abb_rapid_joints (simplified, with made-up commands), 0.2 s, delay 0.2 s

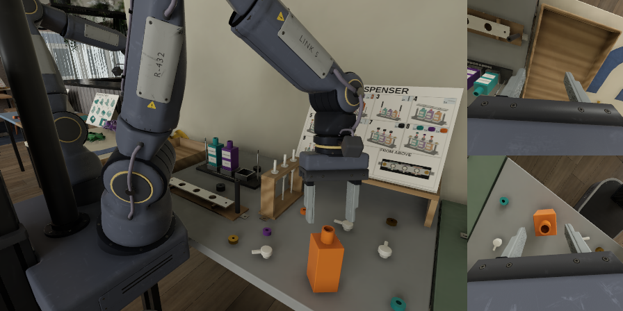R joints 48 5 8 111 -31 57 -64, 266 -487 170, -13 -12 -98, -65 76 0, 66. L joints -2 2 -4 103 -21 75 14, 372 299 281, 0 0 -100, -19 98 0, 66. Torso joints 515. Base. Camera -163 -608 444, 72 60 -35, 63 -77 -2
T_ROB_R: MoveAbsJ [47.7,4.5,7.6,110.6,-31.3,57.1,-63.8], v10, fine, tool0;
T_ROB_R: g_MoveTo 65.9;
T_ROB_L: MoveAbsJ [-1.7,1.6,-3.8,103.4,-20.6,75.1,14.0], v10, fine, tool0;
T_ROB_L: g_MoveTo 66.1;
Set_torso [515.4];
Set_base [0.0,0.0,0.0];

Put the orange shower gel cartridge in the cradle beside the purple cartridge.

T_ROB_R: MoveAbsJ [52.1,11.1,10.4,113.5,-36.7,48.9,-58.1], v300, fine, tool0;
T_ROB_L: MoveAbsJ [-1.7,1.5,-3.7,103.4,-20.6,75.2,14.0], v10, fine, tool0;
Set_base [0.1,-0.1,0.0];
